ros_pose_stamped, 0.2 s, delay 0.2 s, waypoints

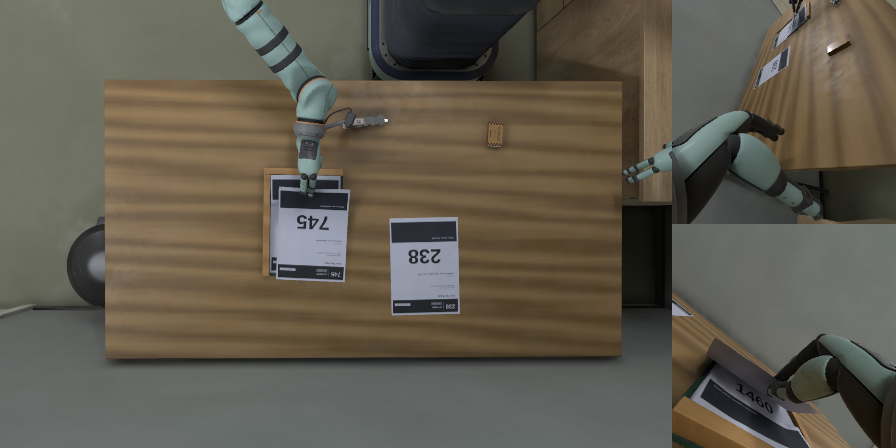R 612 -378 53, 70 -3 -72, 71 -15 69, 0, tips 13 32 106, 14 43 106, 6 37 60. L 550 307 87, 0 0 -100, -58 82 0, 81, tips 13 11 103, 18 -88 105, 4 -89 105. Base. Camera 670 -348 1313, 1 2 -100, 0 100 2
right_pose: {position: {x: 0.6120, y: -0.3778, z: 0.0526}, orientation: {x: 0.707, y: 0.599, z: 0.275, w: 0.256}}
right_gripper: {position: 0.0000}
right_thumb: {thumb_x: 0.0126, thumb_y: 0.0316, thumb_z: 0.1056}
right_index: {index_x: 0.0143, index_y: 0.0433, index_z: 0.1055}
right_middle: {middle_x: 0.0057, middle_y: 0.0368, middle_z: 0.0604}
left_pose: {position: {x: 0.5501, y: 0.3070, z: 0.0871}, orientation: {x: -0.302, y: 0.953, z: -0.001, w: 0.000}}
left_gripper: {position: 0.0806}
left_thumb: {thumb_x: 0.0129, thumb_y: 0.0107, thumb_z: 0.1032}
left_index: {index_x: 0.0176, index_y: -0.0879, index_z: 0.1047}
left_middle: {middle_x: 0.0035, middle_y: -0.0893, middle_z: 0.1051}
base: {forward: 0.0000, left: 0.0000, turn_left: 0.000}

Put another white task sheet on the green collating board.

right_pose: {position: {x: 0.5948, y: -0.3767, z: 0.0496}, orientation: {x: 0.708, y: 0.600, z: 0.273, w: 0.254}}
right_gripper: {position: 0.0192}
right_thumb: {thumb_x: 0.0126, thumb_y: 0.0176, thumb_z: 0.1046}
right_index: {index_x: 0.0129, index_y: 0.0608, index_z: 0.1054}
right_middle: {middle_x: 0.0047, middle_y: 0.0368, middle_z: 0.0622}
left_pose: {position: {x: 0.5503, y: 0.3073, z: 0.0872}, orientation: {x: -0.302, y: 0.953, z: 0.001, w: 0.000}}
left_thumb: {thumb_x: 0.0130, thumb_y: 0.0109, thumb_z: 0.1034}
left_index: {index_x: 0.0176, index_y: -0.0896, index_z: 0.1045}
left_middle: {middle_x: 0.0036, middle_y: -0.0892, middle_z: 0.1050}
base: {forward: -0.0002, left: 0.0003, turn_left: 0.000}
